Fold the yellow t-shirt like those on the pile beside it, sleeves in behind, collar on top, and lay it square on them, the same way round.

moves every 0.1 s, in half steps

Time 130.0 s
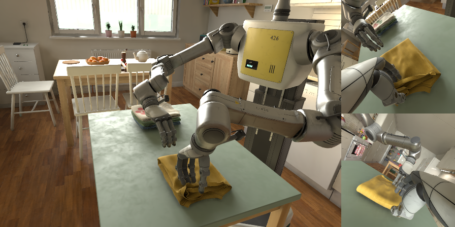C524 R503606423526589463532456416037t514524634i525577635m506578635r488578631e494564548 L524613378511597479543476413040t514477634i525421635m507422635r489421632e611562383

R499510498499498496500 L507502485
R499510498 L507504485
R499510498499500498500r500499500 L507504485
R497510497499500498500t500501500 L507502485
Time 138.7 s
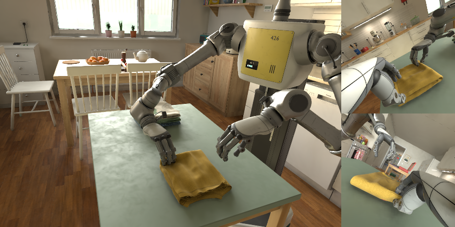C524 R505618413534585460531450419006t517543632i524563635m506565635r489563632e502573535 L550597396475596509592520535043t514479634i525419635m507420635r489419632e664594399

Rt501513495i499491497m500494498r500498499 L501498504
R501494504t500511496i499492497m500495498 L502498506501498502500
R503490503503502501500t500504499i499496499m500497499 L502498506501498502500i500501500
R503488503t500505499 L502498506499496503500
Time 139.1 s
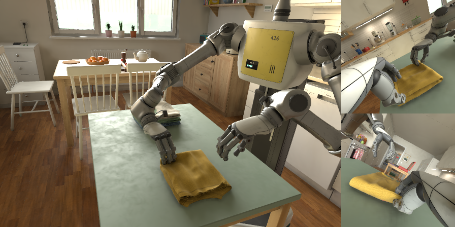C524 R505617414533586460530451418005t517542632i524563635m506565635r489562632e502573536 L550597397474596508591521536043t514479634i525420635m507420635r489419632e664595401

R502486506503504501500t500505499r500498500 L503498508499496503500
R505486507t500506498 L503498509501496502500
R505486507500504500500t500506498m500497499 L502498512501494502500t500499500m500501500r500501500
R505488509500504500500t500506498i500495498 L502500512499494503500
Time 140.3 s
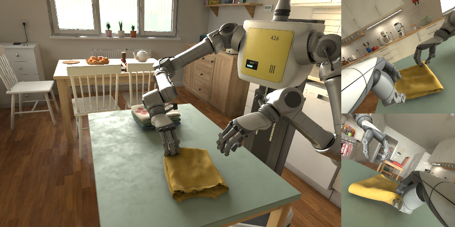C524 R509613420527587459516454412005t517542633i525563635m506564635r489560632e496567547 L551597404467594503583528548041t514478634i525420635m507421635r489420632e664603411

R515498518502512499500t500506498 L504500518499492504500
R517498517502512499500t500506498i499495499r500499500e508516523 L502500518499494504500
R517498517502512499500t500507498e512522521 L501502521499494503500t500499500r500501500
R517498517502510499500t500507498 L501502521499494503500m500501500
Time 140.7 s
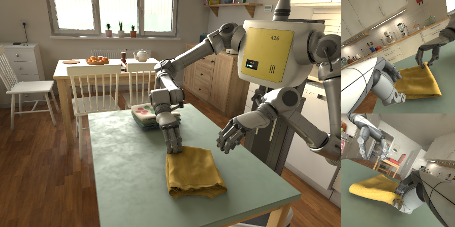C524 R511613423524588459509456411005t517542633i525563635m506564635r489560632e498571553 L552597407465593501580530552040t514477634i525421635m507421635r489420632e663607417

R517500517501510497500t500507498m500496499 L501502521499492503500
R517498517501510497500t500507498r500499499 L503502520499492503500
R515498518502512499500t500507498 L504502522499492503500i500501500
R517498517502512499500t500508497i499494498r500498500 L502502523499492503500
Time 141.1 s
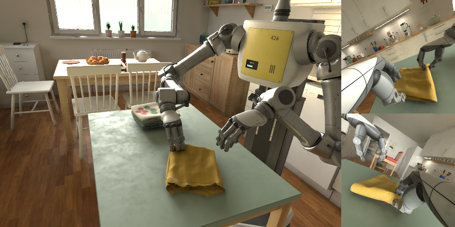C524 R514613426522588458501457410005t517542633i525563635m506564635r489559631e503579558 L552598411463593499576532556039t514477634i525421635m507421635r489421632e662610423

R517500517502512499500t500508497 L501502521499490503500
R515500518502510499500t500508497 L501502521499490503500
R514498516502510499500t500508498 L501502521498490505500m500501500r500501500
R514498514502512499500t500508498 L501502521497490503500e497510527
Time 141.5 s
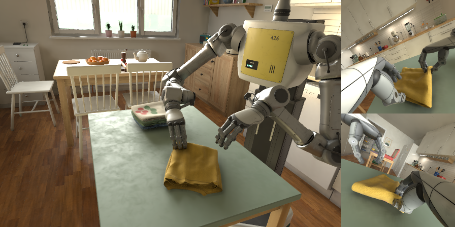C524 R517613430519589458493458409005t517542633i525562635m506563635r489558632e509586561 L552599416460592494570535562039t514477634i525422635m507422635r489421632e661613430

R516500515504512499500t500508498 L502502518497490503500
R514498514504512499500t500508497m500496499 L502502516499492503500
R513498512501512497500t500508497 L500504517499492503500t500499500
R511500513501510497500t500508497 L500502517499492503500i500501500
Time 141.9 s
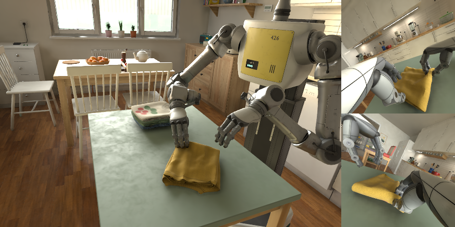C524 R520613433517589458484460410005t517542633i525562635m506563635r489558632e516592563 L551599419459591490566537566038t514476634i525422635m507422635r489422632e660615436

R511498513502510499500t500509497 L502500516497492503500
R510498509502510499500t500509497 L501500515499492503500
R510498509502508499500t500509497 L502502512499492503500m500501500r500501500
R507498508502506499500t500509497 L501502510498494501500
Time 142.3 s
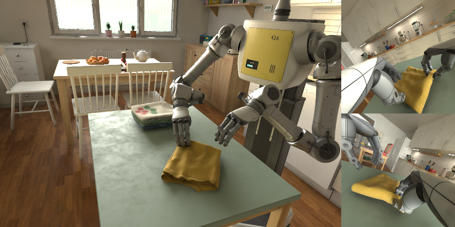C524 R521613435515590458478462410005t517542633i525562635m507563635r489558632e520596564 L551600422458590487561539569037t514476634i525423635m506423635r489422632e659616441

R506498506502506499500t500509497 L501500508498496501500
R506498504t500509497
Rt500509497 L501500504
Rt500509497
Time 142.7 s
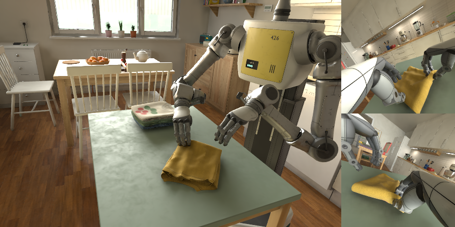C524 R522613435514590458476462410005t517542633i525562635m507563635r489558632e522598564 L551600422458590486560539569037t514476634i525423635m506423635r489423632e658617443

Rt500509497
Rt500509497
Rt500509497
R503498501500502500500t500509497
Rt500509497
Rt500509497 L502498499
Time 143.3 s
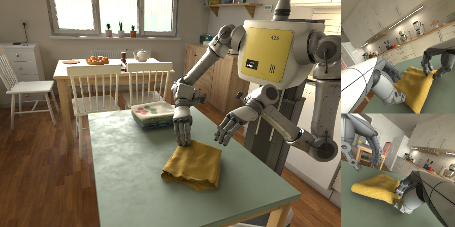C524 R522613436514590458475462411005t517542633i525562635m507563635r489558632e523598564 L551600422458590486560539569037t514476634i525423635m506423635r489423632e658617443

Rt500509497
Rt500509497
Rt500509497
Rt500509497
Rt500509497
Rt500509497
Rt500509497
Rt500509497
Rt500509497
Rt500509497
Rt500509497
Rt500509497
Rt500509497
Rt500509497
Rt500509497
Rt500509497
Rt500509497
Rt500509497
Rt500509497
Rt500509497
Rt500509497
Rt500509497
Rt500509497
Rt500509497
Rt500509497
Rt500509497
Rt500509497
Rt500509497
Rt500509497
Rt500509497
Rt500509497
Rt500509497
Rt500509497
Rt500509497
Rt500509497
Rt500509497
Rt500509497
Rt500509497
Rt500509497
Rt500509497
Rt500509497
Rt500509497
Rt500509497
Rt500509497
Rt500509497
Rt500509497
Rt500509497
Rt500509497
Rt500509497
Rt500509497
Rt500509497
Rt500509497
Rt500509497
Rt500509497
Rt500509497
Rt500509497
Rt500509497
Rt500509497
Rt500509497
Rt500509497
Rt500509497
Rt500509497
Rt500509497
Rt500509497
Rt500509497
Rt500509497
Rt500509497
Rt500509497
Rt500509497
Rt500509497
Rt500509497
Rt500509497
Rt500509497
Rt500509497
Rt500509497
Rt500509497
Rt500509497
Rt500509497
Rt500509497
Rt500509497
Rt500509497
Rt500509497
Rt500509497
Rt500509497
Rt500509497
Rt500509497
Rt500509497
Rt500509497
Rt500509497
Rt500509497
Rt500509497
Rt500509497
Rt500509497
Rt500509497
Rt500509497
Rt500509497
Rt500509497
Rt500509497
Rt500509497
Rt500509497 Lm500499500r500499500
Rt500509497 L501500502500498500500
Rt500509497 L501500504t500501500i500499500
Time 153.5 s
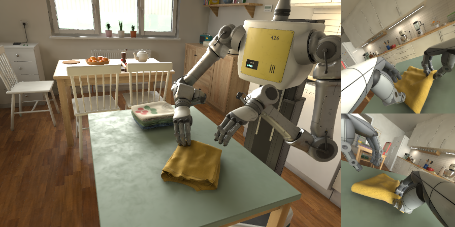C524 R522613436514590458475462411005t517542633i525562635m507563635r489558632e523598564 L551600422458590486560539570037t514476634i525423635m506423635r489422632e658617443

Rt500509497 L501500508499496503500m500499500
Rt500509497 L500500511497494503500
Rt500509497 L497502514497492503500t500501500i500499500m500499500r500499500
Rt500509497 L495506517498492501500
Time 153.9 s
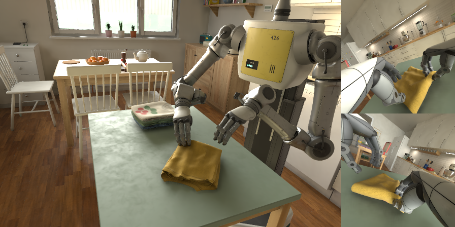C524 R522613436514590458475462411005t517542633i525562635m507563635r489558632e523598564 L551600424457589483556541572039t514477634i525422635m507422635r489422632e658617447

Rt500509497 L496506518499490503500t500501500i500498500m500499500r500498500e492504513
Rt500509497 L497506520497490503500i500499500r500499500e493502505
Rt500509497 L497508520497490503500t500501500i500499500m500498500r500498500e494502502
Rt500509497 L495508521497490503500m500499500r500500499e492500503
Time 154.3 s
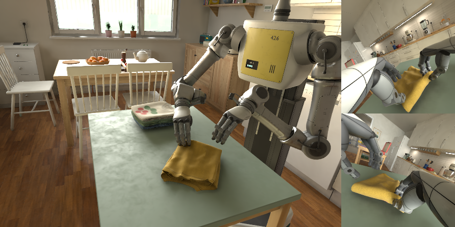C524 R522613436514590458475462411005t517542633i525562635m507563635r489558632e523598564 L549602428457587477550544575041t514478634i525421635m507420635r489420632e656618449

Rt500509497 L495510521497490503500t500502500i500498500m500498500r500499500e492500501
Rt500509497 L494512519497492503500t500501500i500499500m500500499e491500499
Rt500509497 L496514518497492503500t500502500i500498500m500499500r500498500e492500496
Rt500509497 L495514517497492503500i500499500m500499500e493500492
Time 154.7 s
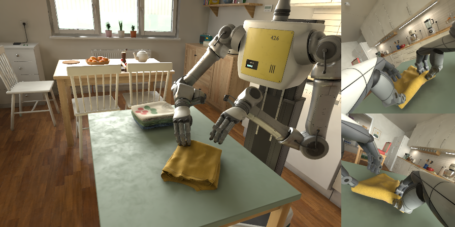C524 R522613436514590458475462411005t517542633i525562635m507563635r489558632e523598564 L548605432457586472543547577044t514479634i525419635m507419635r489418631e655618450

Rt500509497 L497516514499494503500e494498489
Rt500509497 L495518510499496503500e495498487
Rt500509497 L496518508497496503500e496498484
Rt500509497 L498518505496494501500e495498485
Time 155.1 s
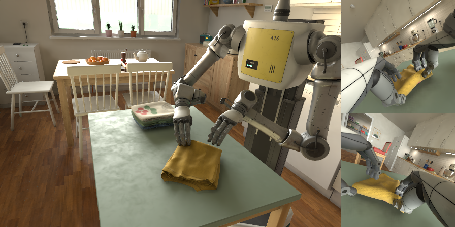C524 R522613436514590458475462411005t517542633i525562635m507563635r489558632e523598564 L547609434456584469539549578045t514480634i525418635m507418635r489418631e654618447

Rt500509497 L498518501498494501500e497498491
Rt500509497 L497516499499494503500e499498498
Rt500509497 L497516499497496503500
Rt500509497 L499514498
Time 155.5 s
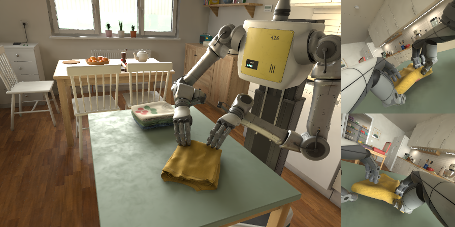C524 R522613436514590458475462411005t517542633i525562635m507563635r489558632e523598564 L546613433456583465536551578045t514480634i525418635m507418635r489418631e654617446

Rt500509497 L501514496498498501500
Rt500509497 L498510494
Rt500509497 L497508492501498502500
Rt500509497 L499506490
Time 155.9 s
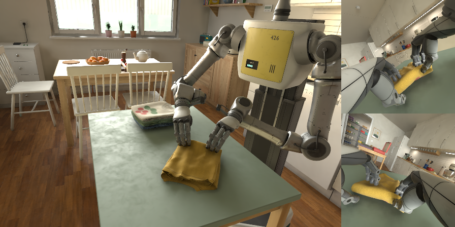C524 R522613436514590458475462411005t517542633i525562635m507563635r489558632e523598564 L545615432456583465534552579045t514480634i525418635m507418635r489418631e655617446

Rt500509497 L499502490
Rt500509497 L499500490
Rt500509497 L499498490
Rt500509497 L499498490t500499500i500501500m500501500r500501500
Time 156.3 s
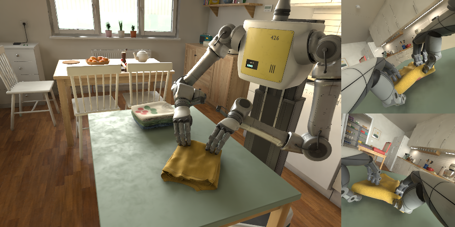C524 R522613436514590458475462411005t517542633i525562635m507563635r489558632e523598564 L545615430456583465534551579045t514480634i525418635m507418635r489418631e655617445

Rt500509497 L499498490
Rt500509497 L499498490
Rt500509497 L500498489t500495499i500502500m500501500r500503500
Rt500509497 L501500491t501489498i500506499m500503499r500506500
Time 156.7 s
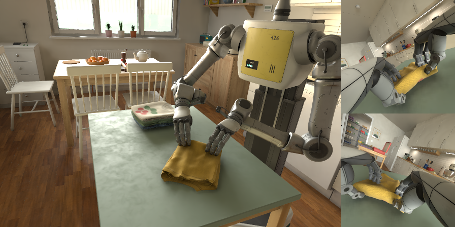C524 R522613436514590458475462411005t517542633i525562635m507563635r489558632e523598564 L544615427456583465534552579041t514477634i525420635m507420635r489420631e655617444

Rt500509497 L500500494t501482496i499509498m500505499
Rt500509497 L500500494t501482496i499510498m500506499r500504500
Rt500509497 L500500494t500490498r500503500
Rt500509497 L500500494t499498500i500502500r500503500
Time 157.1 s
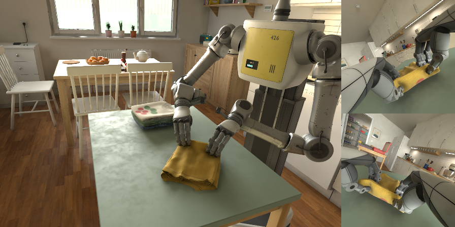C524 R522613436514590458475462411005t517542633i525562635m507563635r489558632e523598564 L544616426456583465534551579016t517460631i524431633m507426634r489426631e655617443

Rt500509497 L501498496t498504502i500499501r500502500
Rt500509497 L501498497t498510503i501495502m500498501r500498500
Rt500509497 Lt497514503i501493502m500497502r500495500
Rt500509497 L500500500t498509502i501497501m500499501r500498500
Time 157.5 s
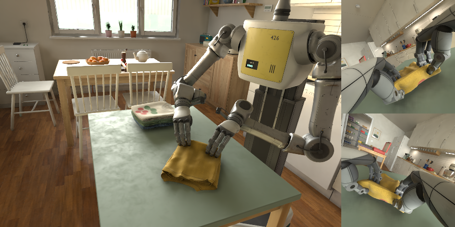C524 R522613436514590458475462411005t517542633i525562635m507563635r489558632e523598564 L544616425456583465534552579031t515471634i525425636m507424635r489424631e655617442

Rt500509497 Lt499506501i500497500m500499500r500498500
Rt500509497 Li500499500
Rt500509497 L502498499m500499500
Rt500509497 Lt500501500
Rt500509497
Rt500509497
Rt500509497
Rt500509497
Rt500509497
Rt500509497
Rt500509497
Rt500509497
Rt500509497
Rt500509497
Rt500509497
Rt500509497
Rt500509497
Rt500509497
Rt500509497
Rt500509497
Rt500509497
Rt500509497
Rt500509497
Rt500509497
Rt500509497
Rt500509497
Rt500509497
Rt500509497
Rt500509497
Rt500509497
Rt500509497
Rt500509497
Rt500509497
Rt500509497
Rt500509497
Rt500509497
Rt500509497
Rt500509497
Rt500509497
Rt500509497
Rt500509497
Rt500509497
Rt500509497 Lt500499500i500501500
Rt500509497 L503500501r500503500
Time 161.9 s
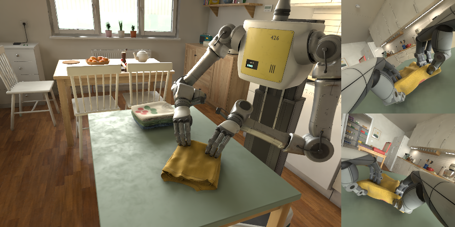C524 R522613436514590458475462411005t517542633i525562635m507563635r489558632e523598564 L543616425456583465534552579035t514475634i525424636m507423635r489423631e655617442

Rt500509497 L503500503499502498500t501492498i500504499m500502499r500506500
Rt500509497 L503502503501502497500t500498500i500502500m500502500r500501500
Rt500509497 L501500504t501497500i500504500m500505500r500503500
Rt500509497 Lt500498501i500504501r500503500
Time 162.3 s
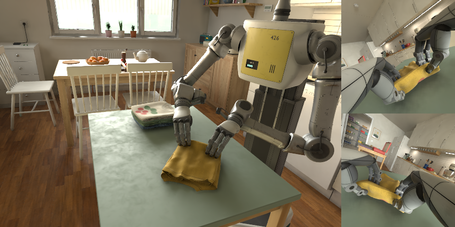C524 R522613436514590458475462411005t517542633i525562635m507563635r489558632e523598564 L544616426457583466535551579028t515471634i525427635m507427635r489427631e655617442

Rt500509497 L503500501502500499500i500505500m500505500
Rt500509497 L503500501t501496500i500505500m500505500r500505500e498500494
Rt500509497 L503500501t500495499i500504499m500501500r500505500e496500495
Rt500509497 L503500501502500499500t501486496i499509498m500503499r500506500e497500497
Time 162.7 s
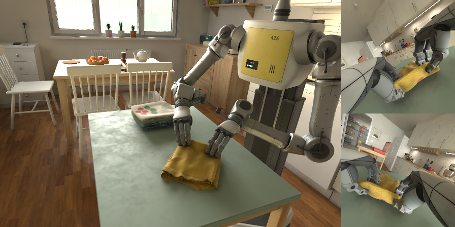C524 R522613436514590458475462411005t517542633i525562635m507563635r489558632e523598564 L544617426457584467536550579018t516466634i525433635m507431635r489433631e655617442

Rt500509497 Lt502477492i498513495m500506497r500505500
Rt500509497 L503498503t502478492i498513496
Rt500509497 L503500503502500499500t501484493m500505498r500502500
Rt500509497 Lt501485494i499511496r500502500
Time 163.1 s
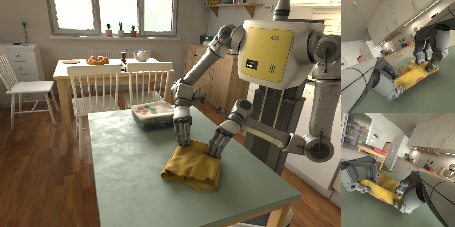C524 R522613436514590458475462411005t517542633i525562635m507563635r489558632e523598564 L544617426457585468536548580005t518457631i524437635m507435633r489437632e655617442

Rt500509497 L503500501t501484494i499512496m499505499r500502500
Rt500509497 L503500501502500499500t501484494r500502500
Rt500509497 Lt501483494i498513496m500505499r500502500
Rt500509497 L503500501t501483493m500506498r500503500
Rt500509497 Lt501482493i498514495
Rt500509497 Lt501482492m500507498r500503499
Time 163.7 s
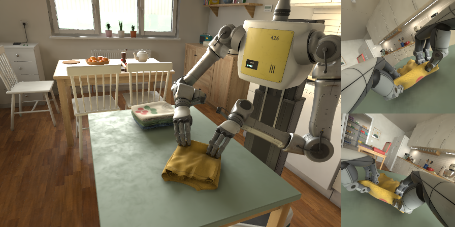C524 R522613436514590458475462411005t517542633i525562635m507563635r489558632e523598564 L544617426458585469536548580004t518457632i525437635m507436634r489439632e655617442

Rt500509497 Lt501482492
Rt500509497 Lt501481492i498515495
Rt500509497 Lt502481492r500502500
Rt500509497 Lt502481492
Rt500509497 Lt502480492i497515494m499507498r500503500
Rt500509497 Lt502480492r500503499
Rt500509497 Lt502479492
Rt500509497 Lt502479491i498516494m500507497
Rt500509497 L503498501t502479491
Rt500509497 Lt502479491r500502500
Rt500509497 Lt502479491
Rt500509497 Lt502479491
Rt500509497 Lt502479491r500502499
Rt500509497 Lt502479491
Rt500509497 Lt502479491
Rt500509497 Lt502479491
Rt500509497 Lt502479491
Rt500509497 Lt502479491
Rt500509497 Lt502479491
Rt500509497 Lt502479491
Rt500509497 Lt502479491
Rt500509497 Lt502479491
Rt500509497 Lt502479491
Rt500509497 Lt502479491
Rt500509497 Lt502479491
Rt500509497 Lt502479491
Rt500509497 Lt502479491
Rt500509497 Lt502479491
Rt500509497 Lt502479491
Rt500509497 Lt502479491
Rt500509497 Lt502479491
Rt500509497 Lt502479491
R502498499t500509497 L500498500502500499500t502479491
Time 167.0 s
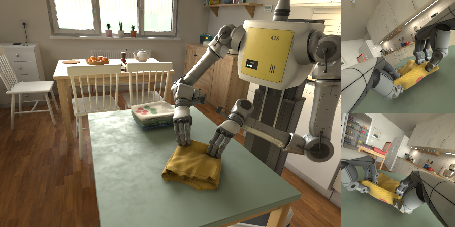C524 R522613436514590458475462411005t517542633i525562635m507563635r489558632e523598564 L544617426458585469536548580004t517457633i524438636m506437635r488442632e655617442

R501494497502500499500t500509497 L499496498t502479491
R501492497504502499500t500509497 L501490497501502497500t502479491
R499488498503502497500t500509497 L501488496503502497500t502479491
R499486496505502496500t500509497 L500484494505504496500t502479491
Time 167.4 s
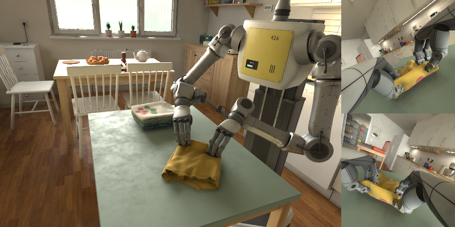C524 R522612435515590460474464410005t517542633i525562635m507563635r489558632e522598563 L544616426459586471538545581004t517457633i524438636m506437635r488442632e654617442

R498482494505504496500t500509497 L499480492505504496500t502479491
R500480494507504495500t500509497 L499478490505504496500t502479491
R500478494506504494500t500509497 L497476491507504495500t502479491
R497476492506506494500t500509497 L497474491506506494500t502478491
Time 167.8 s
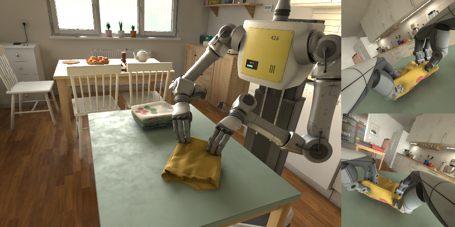C524 R521608434517592464471469409005t517542633i525562635m507563635r489558632e519596559 L544612424461589476542541581004t517457633i524438636m506437635r489443632e651616440

R497474492507506495500t500509497 L496472489506506494500t502478491
R497472492507506495500t500509497 L496470489506506494500t502478491e475492477
R497472492506506494500t500509497 L495468487504506494500t502478491m500507497e472492476
R497470492504506494500t500509497 L495468487504506494500t502478491e471492479
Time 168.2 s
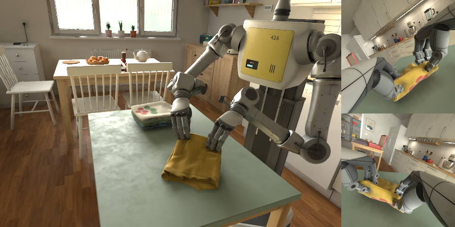C524 R520603432520592467465475410005t517542633i525562635m507563635r489558632e517593555 L542606422464591481547535581004t517457633i524438636m506437635r489443632e646615436

R498470494505508496500t500509497 L493468488505506496500t502478491e470492481
R496468495505508496500t500509497 L493468488505506496500t502478491i498517494e469490479
R496470495503508497500t500509497 L494466489505508496500t502478491
R497470497503510497500t500509497 L493466488504510494500t502478491m499508497r500502500
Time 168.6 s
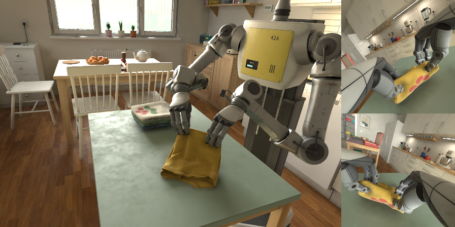C524 R519597431521593469459479411005t517542633i525562635m507563635r489558632e515591550 L541600419466593487552530580003t517457633i525439636m507437635r489443632e640613432

R499468496505512496500t500509497 L492466488504510494500t502477490
R497468497504512494500t500509497 L490466489504512494500t502477490
R495468498504512494500t500509497 L490466489504514494500t502477490
R496466499505514496500t500509497 L490464489502514495500t502477490
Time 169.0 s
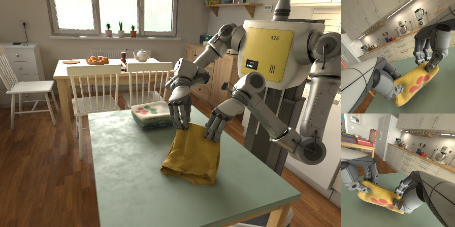C524 R518591430522593470451484414005t517542633i525562635m507563635r489558632e513590545 L539593417470595493560525576003t517458634i526439636m506438635r488444632e634610427

R498466501505514496500t500509497 L490464491503514497500t502477490
R498466501502514495500t500509497 L490464491505514496500t502476490
R496466501502514495500t500509497 L488464491504514494500t502476490
R494466502505514496500t500509497 L487464492502514495500t502476490m500508497
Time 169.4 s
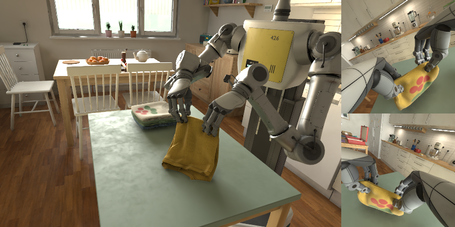C524 R517584430522593470442488420005t517542633i525562635m507563635r489558632e512588541 L536586415473596499569521570003t517458634i526439636m506438635r488444632e627606422

R494466502505514496500t500509497 L487466494502514495500t502476490e470476468
R495466504504512494500t500509497 L489464493503512497500t502476490
R495464504504512494500t500509497 L488464496503512497500t502476490i497517493r500501500
R496464506505512496500t500509497 L489462498505512496500t502476490
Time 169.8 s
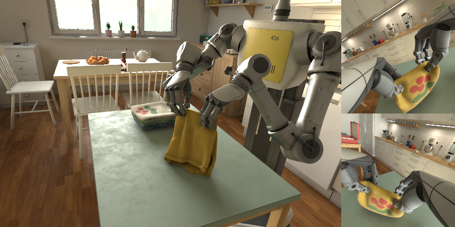C524 R516577430523593471434493425005t517542633i525562635m507563635r489558632e511584536 L533579413476597503576517563003t517458634i526439636m506438636r488444632e620601416

R496464506503512497500t500509497 L487464498504512494500t503476490
R494464506503512497500t500509497 L487464498502512495500t503476490
R494464508505512496500t500509497 L487462500503512497500t503476490r500501499
R497464510505512496500t500509497 L488462502503512497500t503476490
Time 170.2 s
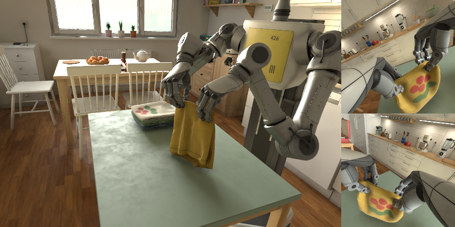C524 R514571431523593471428496431005t517542633i525562635m507563635r489558632e509580531 L531573413479598507581513558003t517458634i527440636m506438636r488444632e613596413

R495464510504512494500t500509497 L487464505503512497500t503476490
R496464512502510495500t500509497e485474488 L488464507503512497500t503476490r500501500e477464470
R494464513503510497500t500509497e473462497 L486464507503512497500t503476490e486456454
R495466515503510497500t500509497e463452505 L488466508503512497500t503476490e489454451
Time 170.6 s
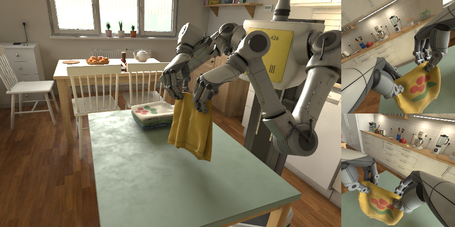C524 R513564433524593472423501437005t517542633i525562635m507563635r489558632e506575528 L528565414483598511586509551003t517458634i527440636m506438636r488445632e607589407

R495466515505510496500t500509497e461448510 L489468510505510496500t503476490e488454455
R494468519505510496500t500509497e464448513 L488468513505510496500t503476490e490454459
R494468519503508497500t500509497e466448518 L488468515503508497500t503476490e489452464
R495470521503508497500t500509497e466450523 L489470517503506497500t503476490e490454465
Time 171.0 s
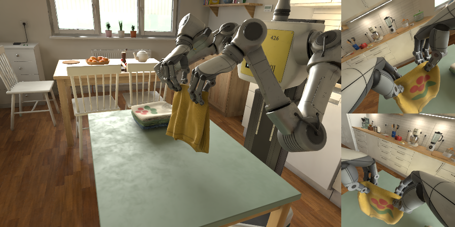C524 R511557437524593473418505443005t517542633i525562635m507563635r489558632e498564531 L525558416487598515590505544003t517458634i527440636m506438636r488445632e605579399

R494472524502506495500t500509497e467450527 L490472519503506497500t503476490e490454465
R494474525502506495500t500509497e470450530 L491474522503506497500t503476490e489454470
R495474527t500509497e472450534 L492476524503504497500t503476490e490452472
R495476527503504497500t500509497e474450535 L490478527502504495500t503476490e489452474
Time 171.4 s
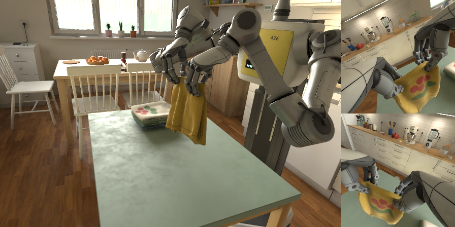C524 R510551442526593473416508447005t517542633i525562635m507563635r489558632e491554537 L522553421491598518591501541003t517458634i527440636m506438636r488445632e602569392

R496478529503504497500t500509497e477450538 L490480527502504495500t503476490e489452476
R496480529502504495500t500509497e479450542 L490480527505504496500t503476490e490452478
R494482530502504495500t500509497e481450543 L493482528505504496500t503475490e491454480
R494486532504504494500t500509497e485454541 L493484528503504497500t503475490e489454483
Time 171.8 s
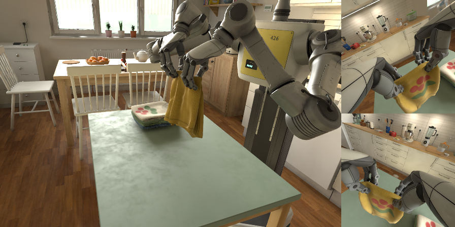C524 R508548448528593474414512450005t517542633i525562635m507563635r489558632e487543545 L520550426495598520592497538003t517458634i527440636m506438636r488445632e600559387

R496484531502502495500t500509497e489468536 L494484530502504495500t503475490e490454484
R496486531502502495500t500509497 L496486529502502495500t503475489m500509496e491454486
R496488529502502495500t500509497 L495488527503502497500t503475489e493456488
R495490527502502495500t500509497 L495490527503502497500t503475489e491464493
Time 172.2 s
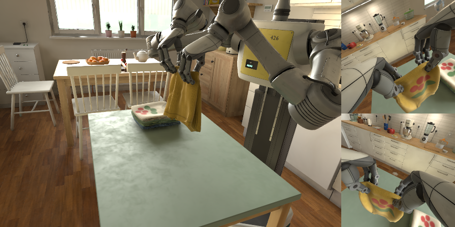C524 R507545454531592475414516451005t517542633i525562635m507563635r489558632e485538552 L519547432499598521593493536003t517458634i527440636m507438636r488445632e598549384

R497492527502502495500t500509497 L496490525503504497500t503475489e490468495
R499492526502502495500t500509497e498488524 L496492525503504497500t503475489e489474498
R498492524503502497500t500509497e497478527 L497492522503502497500t503475489e489476500
R497492520503502497500t500509497e497474527 L499492522503502497500t503475489e490478501
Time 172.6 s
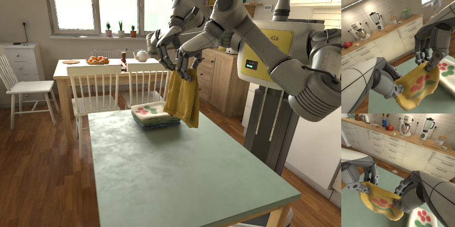C524 R506544459533591476414519453005t517542633i525562635m507563635r489558632e484535558 L517546438502597523593490534003t517458634i527440636m507438636r488445632e596542383

R498494518t500509497e498478524 L500494519t503475489e495478498
R499496515501500497500t500509497 L499496515501502497500t503475489e495478498
R500496513501500497500t500509497 L500496511t503475489e497480497
R501496508501500497500t500509497 L501496508t503475489e497488499
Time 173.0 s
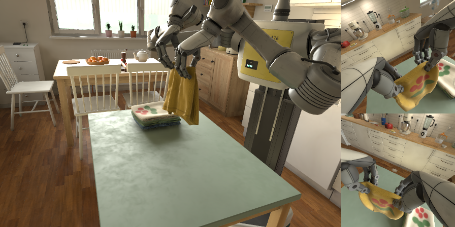C524 R506543462535591477414522454005t517542633i525562635m507563635r489558632e484532562 L517545441504597524594488533003t517458634i527440636m507438636r488445632e595537383

R502498506t500509497 L502498506502500499500t503475489
Rt500509497 Lt503475489
Rt500509497 Lt503475489
Rt500509497 Lt503475489
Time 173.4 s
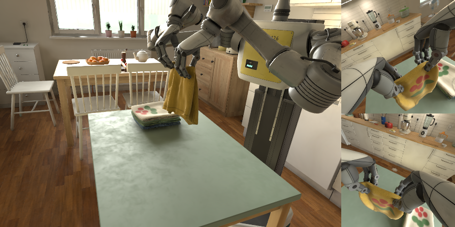C524 R505543463536591478414522454005t517542633i525562635m507563635r489558632e484532563 L517545442505597525593487533003t517458634i527440636m507438636r488445632e594537383

Rt500509497 Lt503475489
Rt500509497 Lt503475489
Rt500509497 Lt503475489
R504498499t500509497 Lt503475489
Rt500509497 Lt503475489
Rt500509497 Lt503475489
Rt500509497 Lt503475489
Rt500509497 Lt503475489
Rt500509497 Lt503475489
Rt500509497 Lt503475489
Rt500509497 Lt503475489
Rt500509497 Lt503475489
Rt500509497 Lt503475489
Rt500509497 Lt503475489
R503498503t500509497 L503498503t503475489
